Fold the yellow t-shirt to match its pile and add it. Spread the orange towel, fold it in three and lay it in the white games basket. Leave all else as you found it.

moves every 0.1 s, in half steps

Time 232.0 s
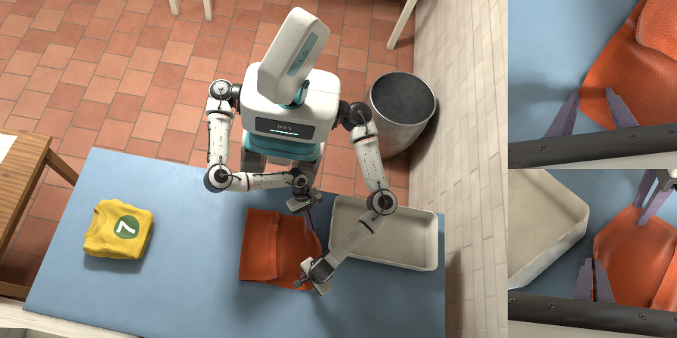C566 R565868350530582451411507456004e474789372 L558880298495600497443500582052e612796354

hold
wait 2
L498508500500502500495
L498508502
L497508506500500500490
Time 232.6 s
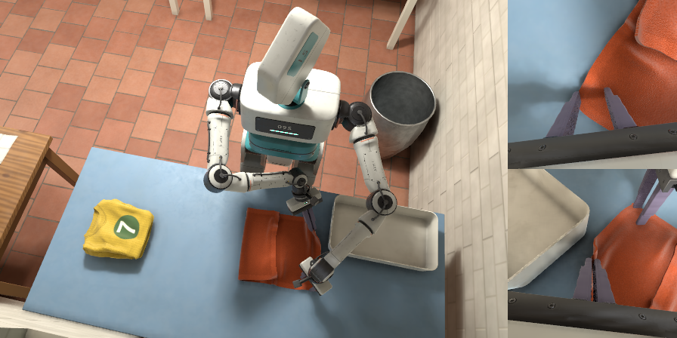C566 R565868350530582451411507456004e474789372 L558880299495600497444500583042e612796354

L497508508
L495508508500500500495
L495508508
L497510508502500500495
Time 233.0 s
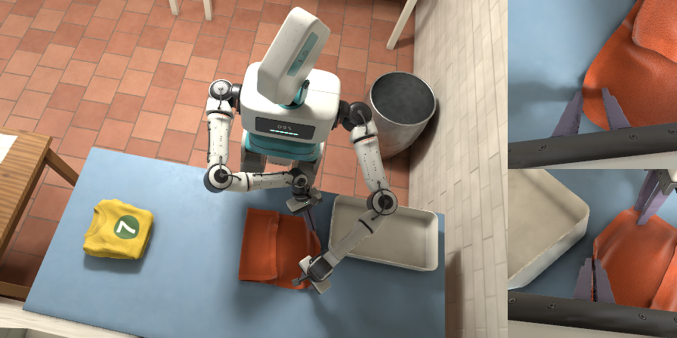C566 R565868350530582451411507456004e474789372 L557880300496600496444501583032e612796354

L497510508
L497510508502500500495
L495508510
L497510510500500500495
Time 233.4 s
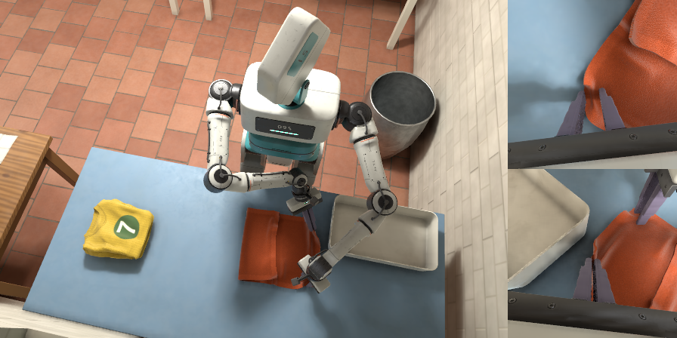C566 R565868350530582451411507456004e474789372 L557880300495600497444500583027e612796354

L497510508
L497510508502500500495
L497510510
L497510510502500500495
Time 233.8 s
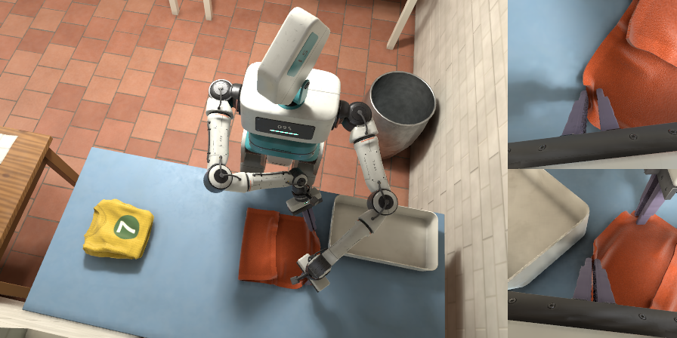C566 R565868350530582451411507456004e474789372 L556880301495600496443500582018e613797354

L497510510
L497510510502500500493
L497510510502500500493
L497512508
